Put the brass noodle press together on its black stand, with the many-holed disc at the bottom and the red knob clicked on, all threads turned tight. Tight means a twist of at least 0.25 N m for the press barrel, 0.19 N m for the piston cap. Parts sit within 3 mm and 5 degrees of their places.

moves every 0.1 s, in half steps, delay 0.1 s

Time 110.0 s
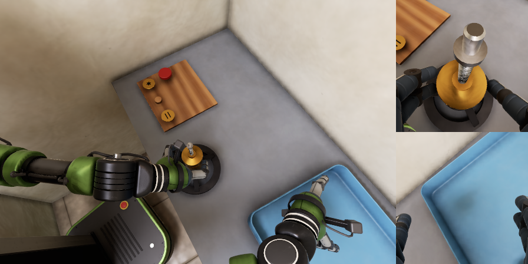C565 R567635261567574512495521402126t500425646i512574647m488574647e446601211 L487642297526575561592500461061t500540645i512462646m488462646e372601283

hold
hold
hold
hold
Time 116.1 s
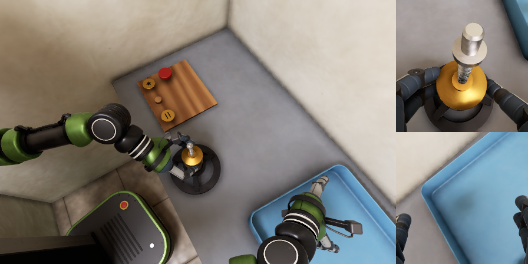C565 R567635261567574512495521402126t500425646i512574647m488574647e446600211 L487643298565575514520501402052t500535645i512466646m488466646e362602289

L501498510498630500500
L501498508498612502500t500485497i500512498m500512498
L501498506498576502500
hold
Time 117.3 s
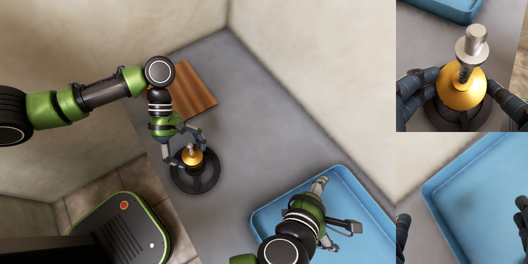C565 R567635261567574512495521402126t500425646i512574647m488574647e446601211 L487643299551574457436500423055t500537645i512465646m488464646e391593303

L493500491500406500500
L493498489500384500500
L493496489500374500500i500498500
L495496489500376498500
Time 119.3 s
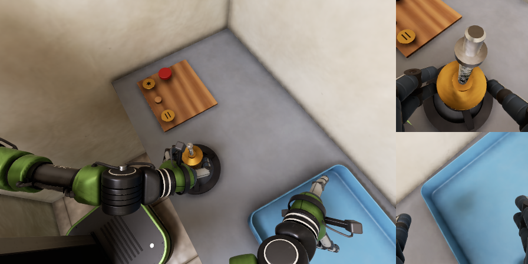C565 R567635261567574512495521402126t500425646i512574647m488574647e446601211 L487642297522574563594500466059t500538645i512463646m488463646e373601282

L496500501500518500500t500489499i500508499m500508499
L494502503500540500500t500477495i500517497m500518497
L491502505500562502500t500468489i500525494m500526494
L491502507498578500500t500473491i500522495m500523495
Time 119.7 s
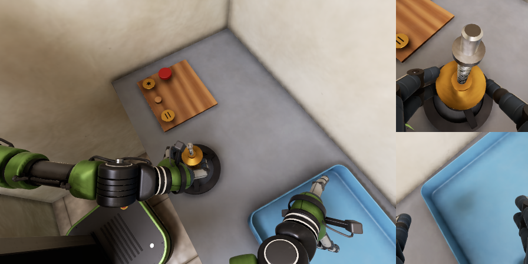C565 R567635261567574512495521402126t500425646i512574647m488574647e446601211 L487643297531574559588501453052t500534645i512465646m488465646e370601283

L491502509498584500500t500475492i500521495m500522495
L491502509498586498500t500479495i500517497m500518497
L493502509500590498500t500483496i500515497m500516497
L495502509498604500500t500484497i500513498m500514498
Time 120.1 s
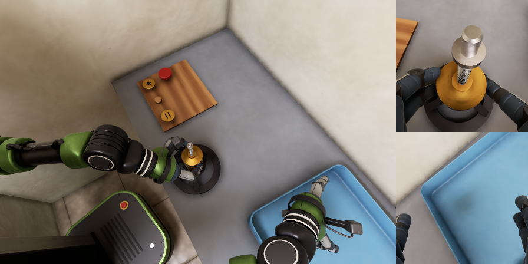C565 R567635261567574512495521402126t500425646i512574647m488574647e446601211 L487643298555575537555501417052t500534645i512466646m488465646e361603286

L497502510498620500500t500485497i500512498m500513498
L499502510498634500500i500511498m500512498
L501502510498638498500
L503500510496628499500
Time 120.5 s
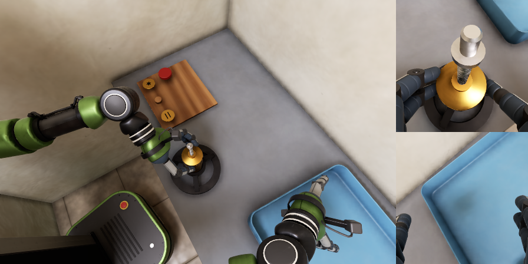C565 R567635261567574512495521402126t500425646i512574647m488574647e446600211 L487643298566574486477502403052t500534645i512466646m488465646e373600294

L503500508496610501500
L501498504498574502500
L500498500500538502500
Lt500483497i500512498m500514498
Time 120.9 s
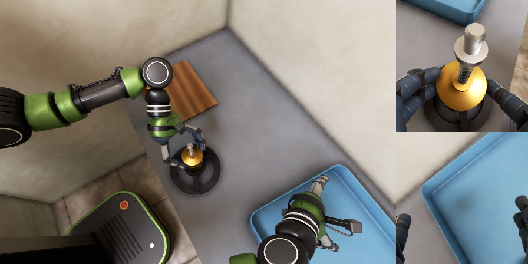C565 R567635262567574512495520402126t500425646i512574647m488574647e446601211 L487643299551573456434500425052t500535645i512466646m488465646e389593303

hold
hold
Lt500487498i500510499m500511499
L498500498500496502500t500495499i500504499m500505499
L499500496500486502500t500501500i500499500m500499500
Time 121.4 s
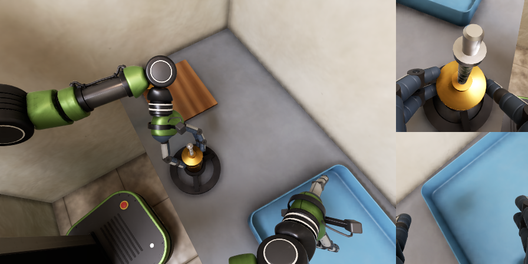C565 R567635261567574512495521402126t500425646i512574647m488574647e446601211 L487643299550574455432500426053t500535645i512466646m488465646e391592303

L497500496500468500500t500502500i500498500m500498500
L497500492500436500500t500503500i500497500m500497500
L495500491500406500500
L493500489500384500500m500499500
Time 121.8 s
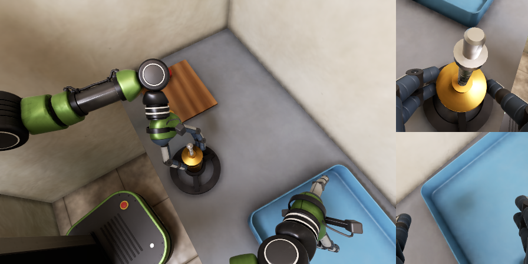C565 R567635261567574512495521402126t500425646i512574647m488574647e446601211 L487643298556574464446500416057t500538645i512464646m488463646e385596300

L493498489500374500500t500501500
L493496489500376500500i500499500
L497496492500382498500
L499496492501392496500
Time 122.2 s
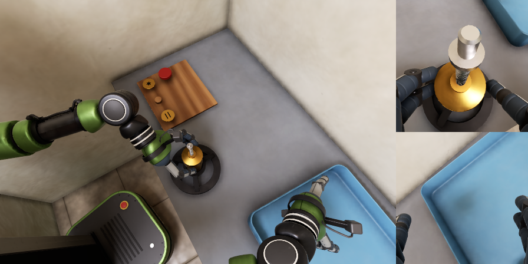C565 R567635261567574512495521402126t500425646i512574647m488574647e446601211 L487643298565576510514501401060t500539645i512462646m488462646e364602289

L503496492501402496500
L503494492501410496500
L505494493501414496500
L505496493500412498500
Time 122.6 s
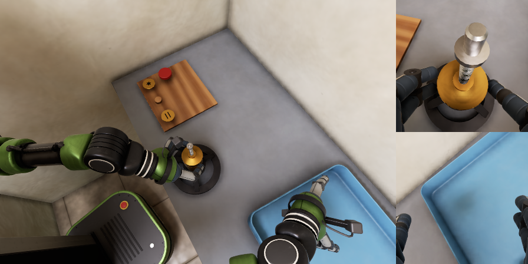C565 R567635261567574512495521402126t500425646i512574647m488574647e446600211 L487643298545575549573501431060t500539645i512462646m488462646e364602285

L505494495501424496500t500501501
L503494496501450496500
hold
L496498501500494500500
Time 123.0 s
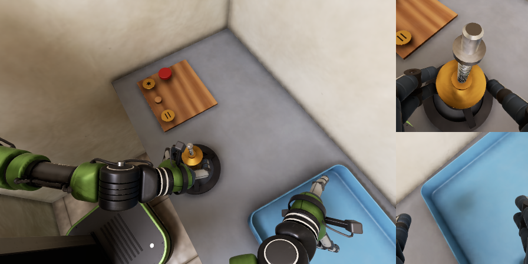C565 R567635261567574512495521402126t500425646i512574647m488574647e446601211 L488643297524574562593500464061t500540646i512462646m488462646e372601283

hold
L496498501
Lt500495500i500505501m500505501
hold
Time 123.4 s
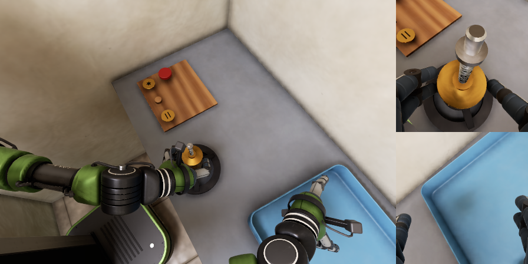C565 R567635261567574512495521402126t500425646i512574647m488574647e446601211 L487642297523574563594500466062t500540646i512462646m488462646e373601282

L498500500500504500500i500504500m500504500
L496500501500510500500t500492498i500506499m500506499
L496502503500526500500t500482495i500514497m500514497
L493502505500550500500t500475492i500520495m500520495
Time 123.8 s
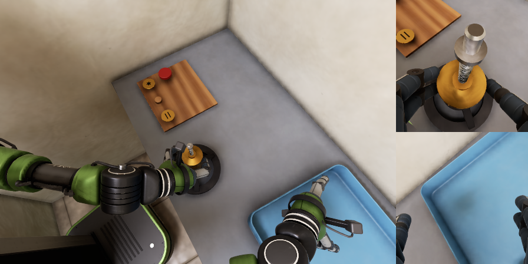C565 R567635261567574512495521402126t500425646i512574647m488574647e446601211 L487643297524574562593500464055t500536646i512465647m488465647e372601283

L491502505500570500500t500479494i500518496m500518496
L489502507500582500500t500482496i500515497m500516497
L489502509500586500500t500485497i500513498m500513498
L491502509498586498500t500486497i500512498m500512498
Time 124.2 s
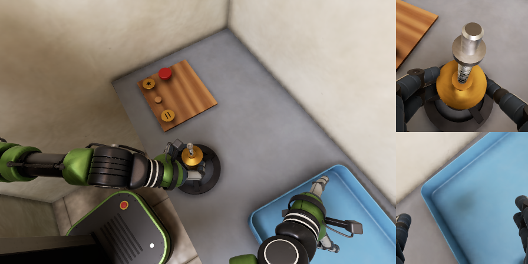C565 R567635261567574512495521402126t500425646i512574647m488574647e446601211 L487643297546575548571501429052t500535645i512466646m488466646e361603286

L493502509498594500500t500487497i500511498m500510498
L493502509498610500500i500510498
L494502511498628500500t500485497
L496502512498638498500t500484497i500512498m500511498
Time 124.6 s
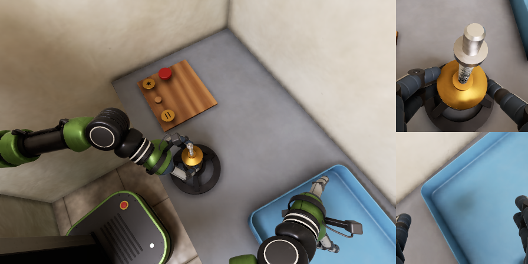C565 R567635261567574512495521402126t500425646i512574647m488574647e446600211 L486643298565575514520501402052t500535644i512466646m488466646e364602290

L498500512496636499500t500484497i500513498m500513498
L499498510498622502500
L499498508498596502500
L497498504498558502500
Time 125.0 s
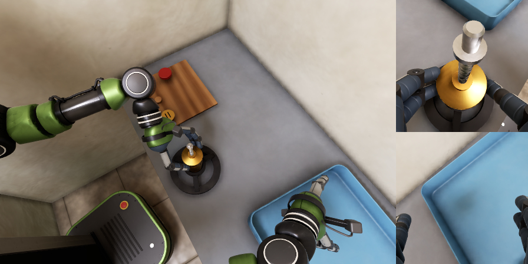C565 R567635262567574512495521402126t500425646i512574647m488574647e446601211 L487643299560574469453501412052t500535644i512466646m488466646e382597299

hold
L494498499
hold
hold
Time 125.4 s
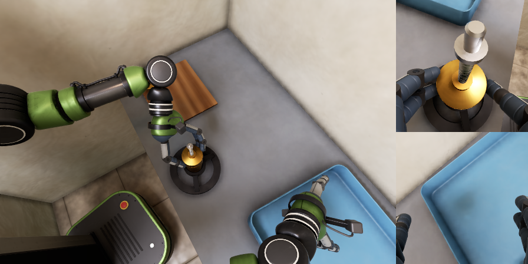C565 R567635261567574512495521402126t500425646i512574647m488574647e446601211 L487643299550574454432500427052t500534644i512465646m488465646e391592304

Lt500491499i500508499m500508499
L496500499500496502500t500499500i500502500m500502500
L494500497500484502500t500501500i500499500m500499500
L494500497500468500500t500502500i500498500m500498500
L493500493500438500500t500503500i500497500m500497500
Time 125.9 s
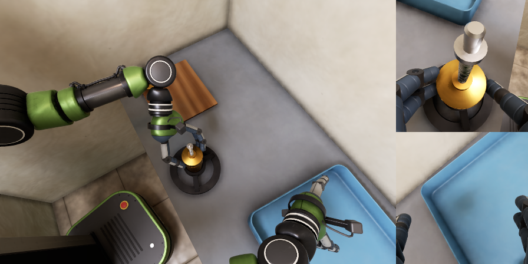C565 R567635261567574512495521402126t500425646i512574647m488574647e446601211 L486643299551574457436500423056t500536645i512463647m488463646e388594302

L495498491500408500500m500498500
L494498487500384500500i500499500m500499500
L495496489500372500500t500501500
L497496490500376498500
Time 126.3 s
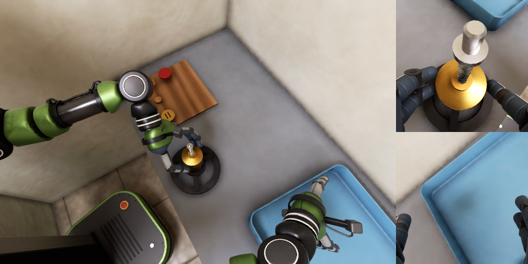C565 R567635261567574512495521402126t500425646i512574647m488574647e446601211 L486644298564575484476500403060t500538645i512462647m488462646e374600294

L499494492501382496500t500501501
L503494492503394496500
L505494493501402496500
L505494493501410496500
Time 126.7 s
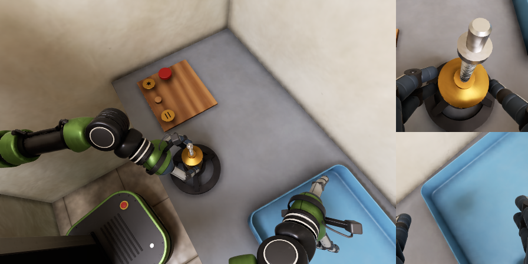C565 R567635261567574512495521402126t500425646i512574647m488574647e446601211 L486644298558576531546501411061t500540645i512462647m488462646e360603287

L505496493501412496500
L505496493500412498500
L507494495501424496500
L502494498501450496500
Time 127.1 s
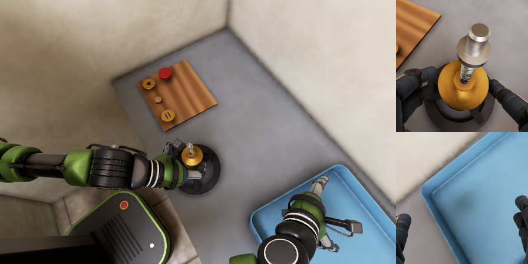C565 R567635261567574512495521402126t500425646i512574647m488574647e446601211 L487643297531575559588501452061t500540646i512462647m488462646e370601283

hold
L496498501
hold
hold
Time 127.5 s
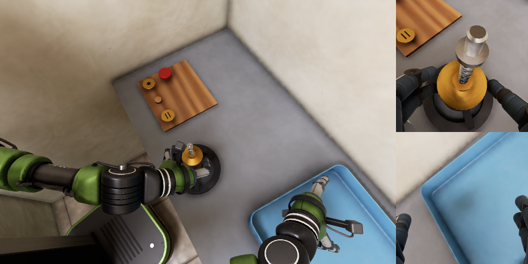C565 R567635261567574512495521402126t500425646i512574647m488574647e446601211 L487643297523574563594500466061t500540646i512462647m488462646e372601283

Lt500495500i500505500m500505500
L498500500500502500500
L498500502500508500500t500499500i500501500m500501500
L496500503500516500500t500490498i500507499m500507499
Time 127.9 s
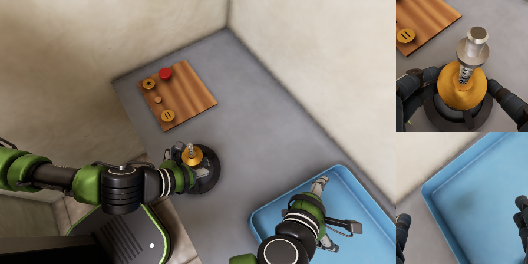C565 R567635261567574512495521402126t500425646i512574647m488574647e446601211 L487643297523574563594500466056t500537646i512464647m488464647e373601282

L494502503500538500500t500478494i500516497m500517497
L491502505500560502500t500470490i500523494m500524494
L489502507500576500500t500474492i500520495m500521495
L489500509500584500500t500479495i500516497m500517497
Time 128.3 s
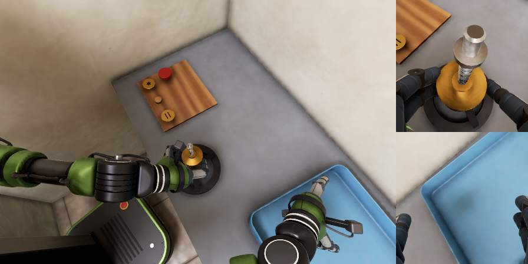C565 R567635261567574512495521402126t500425646i512574647m488574647e446601211 L487643297534575558586501449052t500534645i512466646m488465646e367602284

L491500509500586498500t500483496i500513498m500514498
L493500509498588500500t500485497i500510498m500511498
L493502509498602500500t500485497i500509498
L495502509498620500500t500485497m500510498
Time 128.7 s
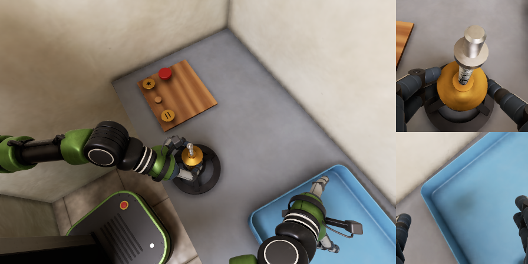C565 R567635261567574512495521402126t500425646i512574647m488574647e446601211 L487643298557575534551501414052t500536645i512467646m488466646e360603287

L497502510498634498500m500511498
L498500512498638498500t500484497i500510498
L501498510498628500500
L501498510498612502500t500484497i500512498m500513498
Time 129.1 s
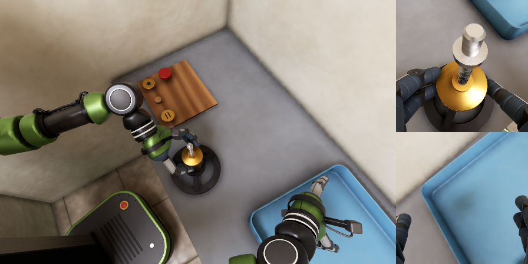C565 R567635261567574512495521402126t500425646i512574647m488574647e446600211 L487643299564574480469501405052t500535645i512466646m488465646e379598297

L499496506497578504500
hold
hold
hold
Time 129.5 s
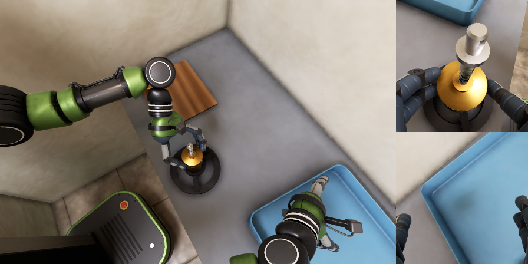C565 R567635261567574512495521402126t500425646i512574647m488574647e446601211 L487643299550574454432500426052t500535645i512466646m488466646e392592304

hold
L496498499500500500500t500486498i500510499m500511499
L496498499500496500500t500494499i500504499m500505499
L496498499500486500500t500501500i500499500m500500499
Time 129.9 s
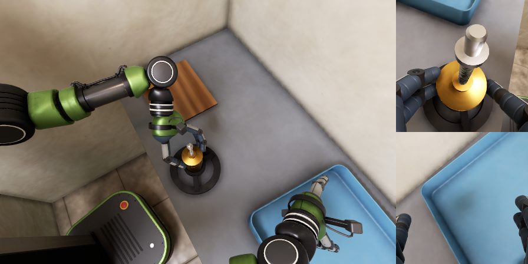C565 R567635261567574512495521402126t500425646i512574647m488574647e446601211 L487643299549574455432500426053t500535645i512466646m488465646e392592304

L496500497500468500500t500502500i500499500m500499500
L495500495500438500500t500503500i500497500m500497500
L493500491500406500500
L493498489500384500500
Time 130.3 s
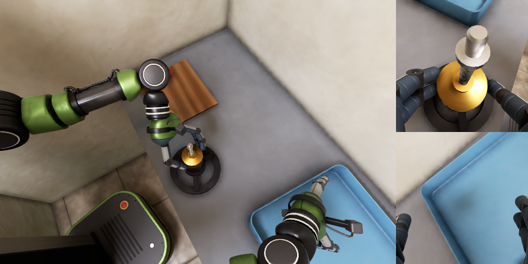C565 R567635261567574512495521402126t500425646i512574647m488574647e446601211 L487644299556575464446500416057t500538645i512464646m488463646e385596301

L493496489500374498500
L495494489500376498500i500499500
L497496492500382498500
L501496492501392496500m500500501
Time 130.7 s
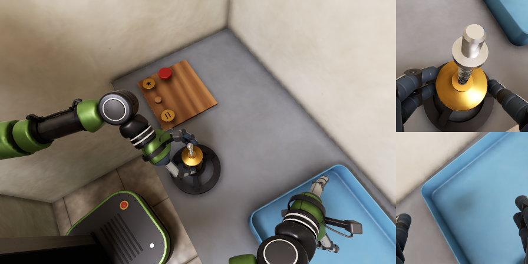C565 R567635261567574512495521402126t500425646i512574647m488574647e446601211 L487644298564576516523501403060t500539645i512462646m488462646e361603288

L503496492501404496500t500501501
L503494490501412496500
L503494490501414496500
L505496493500412498500
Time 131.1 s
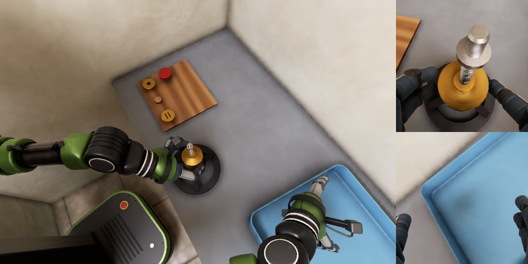C565 R567635261567574512495521402126t500425646i512574647m488574647e446600211 L487643298548575545568501426061t500540646i512462646m488462647e361603286

L505494495501422496500i500499501
L502494498501450496500
L498496500500476498500
hold
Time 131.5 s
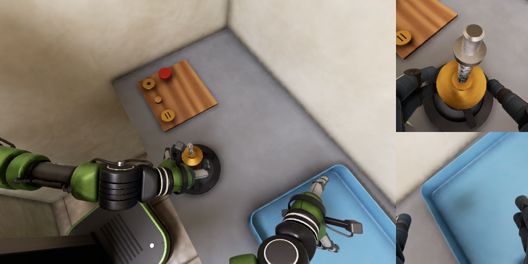C565 R567635261567574512495521402126t500425646i512574647m488574647e446601211 L488643297524574562593500463062t500540646i512461647m488462647e372601283

hold
hold
hold
L498500500500502500500t500497500i500503500m500503500
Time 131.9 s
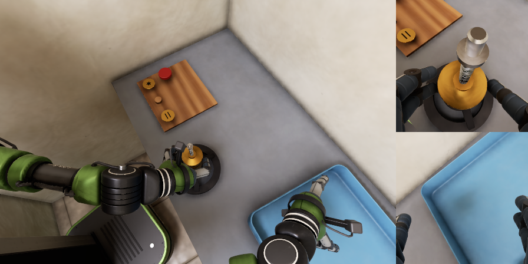C565 R567635261567574512495521402126t500425646i512574647m488574647e446601211 L487643297522574563594500466062t500540646i512461647m488462647e373601282

L498500502500504500500t500495500i500505500m500505500
L498500502500508500500i500505500
L496500503500516500500t500495499i500504499m500504499
L494502503500538500500t500484496i500512498m500513498
